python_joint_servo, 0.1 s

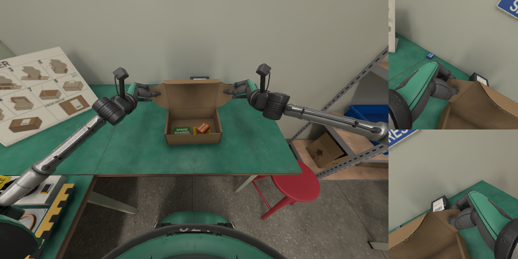R joints 74 63 -86 115 7 -38 149, 590 -140 984, 50 73 -47, 83 -56 1, 4, tips 15 35 124, 21 53 126, 4 55 126, -13 60 122, -29 59 110. L joints 24 48 -29 120 12 -47 114, 577 158 982, 56 -68 -47, -78 -62 -2, 2, tips 16 -35 125, 21 -51 125, 4 -54 125, -12 -58 122, -28 -57 110. Torso joints 263. Base. Head 0 46. Camera 125 0 1309, 62 0 -79, 0 -100 0
right.servo_j([1.285, 1.108, -1.492, 2.016, 0.126, -0.665, 2.608])
right.gripper.move(0.004)
right.move_thumb(0.015, 0.035, 0.124)
right.move_index(0.021, 0.053, 0.126)
right.move_middle(0.004, 0.055, 0.126)
right.move_ring(-0.013, 0.060, 0.122)
right.move_little(-0.029, 0.059, 0.110)
left.servo_j([0.414, 0.837, -0.498, 2.086, 0.204, -0.827, 1.992])
left.gripper.move(0.002)
left.move_thumb(0.016, -0.035, 0.125)
left.move_index(0.021, -0.051, 0.125)
left.move_middle(0.004, -0.054, 0.125)
left.move_ring(-0.012, -0.058, 0.122)
left.move_little(-0.028, -0.057, 0.110)
torso.move(0.263)
base.move(0.000, 0.000, 0.000)
head.move(0.000, 0.802)

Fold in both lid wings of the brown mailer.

right.servo_j([1.233, 1.056, -1.458, 2.086, 0.053, -0.926, 2.709])
right.gripper.move(0.000)
right.move_thumb(0.016, 0.044, 0.122)
right.move_index(0.020, 0.049, 0.124)
right.move_middle(0.004, 0.054, 0.125)
right.move_ring(-0.013, 0.058, 0.121)
right.move_little(-0.028, 0.051, 0.109)
left.servo_j([0.369, 0.712, -0.495, 2.141, -0.020, -1.017, 2.094])
left.gripper.move(0.000)
left.move_thumb(0.016, -0.052, 0.118)
left.move_index(0.021, -0.046, 0.122)
left.move_middle(0.004, -0.050, 0.123)
left.move_ring(-0.012, -0.056, 0.121)
left.move_little(-0.026, -0.054, 0.109)
